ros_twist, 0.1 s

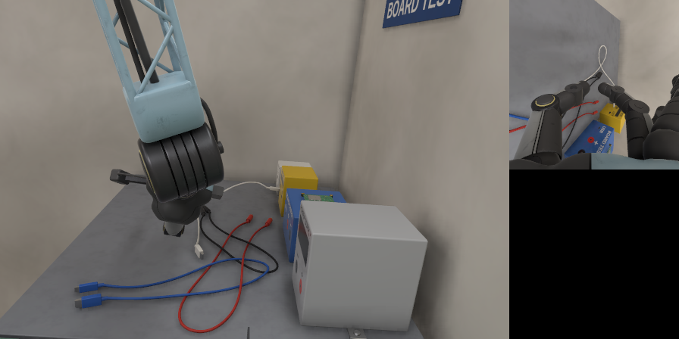R 687 -116 102, 34 78 -53, 38 40 84, 13, tips 0 -19 176, 30 124 157, 0 17 178, -30 125 157. Camera 413 -744 378, 55 79 -29, 83 -55 7

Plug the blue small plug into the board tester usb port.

twist: {linear: {x: -0.072, y: -0.023, z: -0.009}, angular: {x: -0.34, y: 0.26, z: 0.32}}
gripper: {position: 0.013}
thumb: {thumb_x: 0.000, thumb_y: 0.000, thumb_z: 0.000}
index: {index_x: 0.000, index_y: 0.000, index_z: 0.000}
middle: {middle_x: 0.000, middle_y: 0.000, middle_z: 0.000}
ring: {ring_x: 0.000, ring_y: 0.000, ring_z: 0.000}
